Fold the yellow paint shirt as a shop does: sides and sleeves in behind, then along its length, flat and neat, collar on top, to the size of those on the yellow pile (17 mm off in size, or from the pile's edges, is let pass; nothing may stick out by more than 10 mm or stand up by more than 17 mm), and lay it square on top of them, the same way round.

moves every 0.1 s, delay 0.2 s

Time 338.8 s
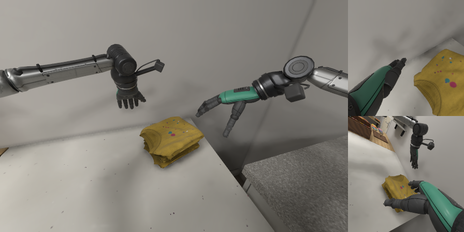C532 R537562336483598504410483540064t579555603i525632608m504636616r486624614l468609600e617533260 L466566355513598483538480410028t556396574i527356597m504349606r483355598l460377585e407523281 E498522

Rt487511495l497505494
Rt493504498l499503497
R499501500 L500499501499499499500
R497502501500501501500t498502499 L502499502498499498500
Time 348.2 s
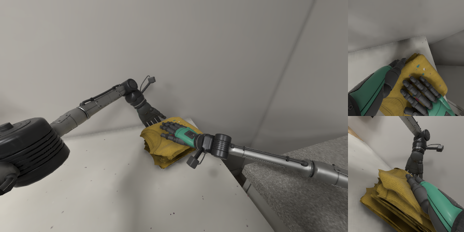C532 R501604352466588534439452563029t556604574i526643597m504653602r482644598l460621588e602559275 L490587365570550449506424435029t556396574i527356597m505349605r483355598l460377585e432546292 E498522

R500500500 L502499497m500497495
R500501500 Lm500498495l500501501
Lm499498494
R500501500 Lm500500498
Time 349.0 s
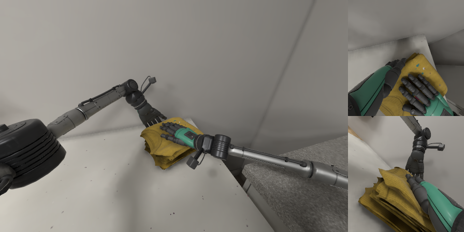C532 R501605353466588534439452563029t556604574i526643597m504653602r482644598l460621588e601560275 L490587365570550448506424435030t556396574i527356597m504347601r483355598l460377584e431546292 E498522

R500501500 Ll499502502
Rt499500500
L501500499
hold
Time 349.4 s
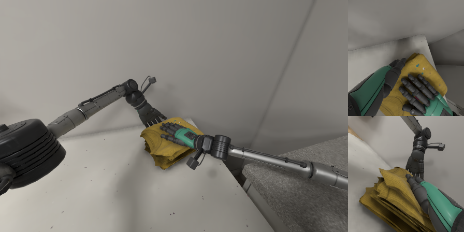C532 R501606352466588534439452563029t556604574i526643597m504653602r482644598l460621588e601560275 L490587365570550448506424435030t556396574i527356597m504346602r483355598l460377585e431546292 E498522

R500501500
Ll501501501
Rt501500500
hold
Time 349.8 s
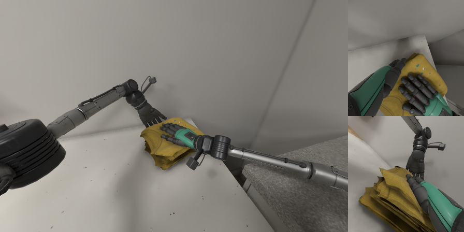C532 R500606352466588534439452563029t556604574i526643597m504653602r482644598l460621588e601560275 L491587364570550448506424435030t556396574i527356597m504346602r483355598l460377585e431546292 E498522

R500501500 Ll501501502
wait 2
R500501500
Ll500500501
Ll500501501
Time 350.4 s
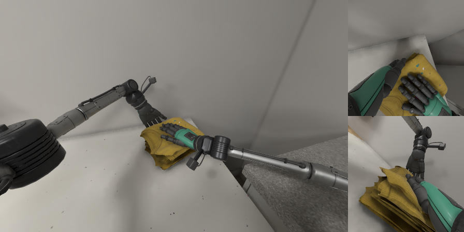C532 R501606353466588534439452563029t556604574i526643597m504653602r482644598l460621588e601561275 L490587364570550448506424435030t556396574i527356597m504346602r483355598l460377585e431546292 E498522

Rt499500500 Ll501503503
R500501500i501500500 Ll501501501
Ll500499498
hold
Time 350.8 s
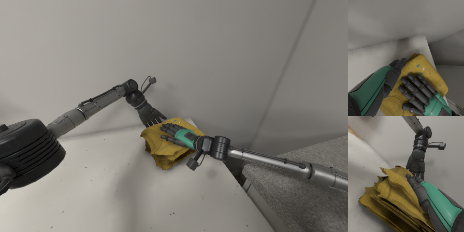C532 R501606353466588534439452563029t555604574i527643597m504653602r482645598l460621588e601561275 L490587365570550449506424435030t556396574i527356597m504346602r483355598l461380588e431546292 E498522

R500501499 Ll500498497
Rt501500500 Ll500498497
R500501500 Ll500498496
Ll500498496
R500501500 Ll500498496
Ll500499496
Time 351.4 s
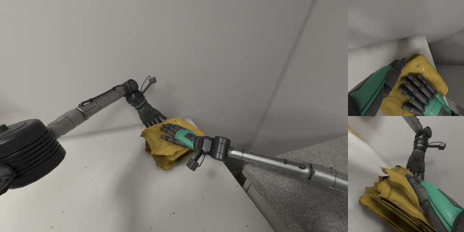C532 R501607353466588534439452563029t556604574i527643596m504653602r482645598l460621588e601561275 L491587364570550448506424435030t556396574i527356597m504346602r483355598l460378587e431546292 E498522

Ll500498495
R500502500 Ll500499497
Ll500499500
Ri500500501
